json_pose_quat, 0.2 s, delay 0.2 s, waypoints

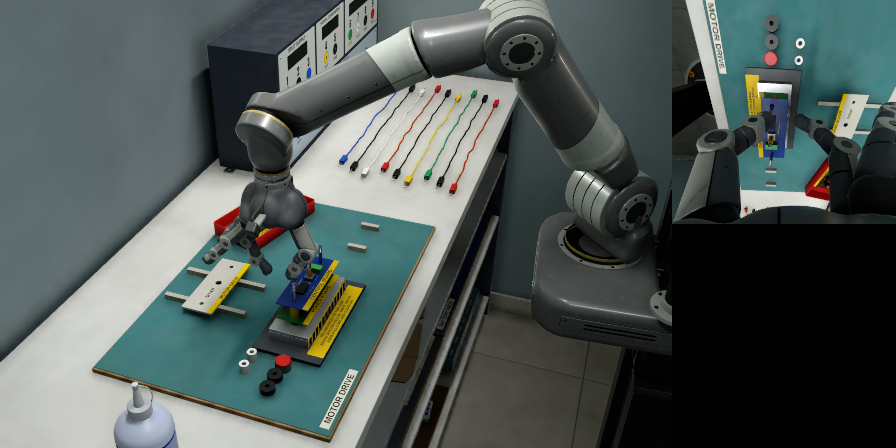R 604 192 181, 0 0 -100, 100 -10 0, 26, tips 0 -26 176, 30 122 160, 0 24 178, -30 123 158. Base. Camera 207 1214 992, 23 -80 -55, -96 -27 -1
{"arm": {"position": [0.604, 0.192, 0.181], "rotation": [0.000, -0.740, -0.673, 0.003], "gripper": 0.026, "thumb": [0.000, -0.026, 0.176], "index": [0.030, 0.122, 0.160], "middle": [0.000, 0.024, 0.178], "ring": [-0.030, 0.123, 0.158]}, "base": [0.000, 0.000, 0.000]}

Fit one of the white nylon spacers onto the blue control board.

{"arm": {"position": [0.634, 0.273, 0.151], "rotation": [0.002, -0.740, -0.673, -0.001], "thumb": [0.000, -0.027, 0.176], "index": [0.030, 0.126, 0.156], "middle": [0.000, 0.023, 0.178], "ring": [-0.030, 0.124, 0.157]}}
